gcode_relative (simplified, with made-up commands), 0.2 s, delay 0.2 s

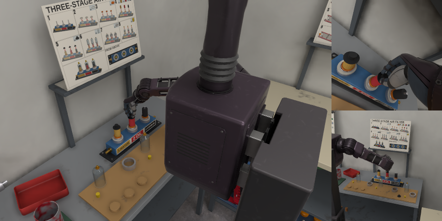R 542 -331 145, 0 0 -100, 99 -17 0, 10, tips 13 28 105, 20 49 106, 5 52 105, -8 35 50, -18 34 46. Base. Camera -91 410 852, 42 -70 -58, -85 -53 2

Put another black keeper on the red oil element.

G91 G1 X0.0 Y0.0 Z0.0 A0.0 B0.0 C0.0 S26.4
M100 (thumb) -0.3 -3.7 0.0
M100 (index) 0.0 5.1 0.0
M100 (middle) 0.0 2.4 -0.2
M100 (ring) 0.0 -0.1 2.1
M100 (little) -0.1 -1.0 1.9
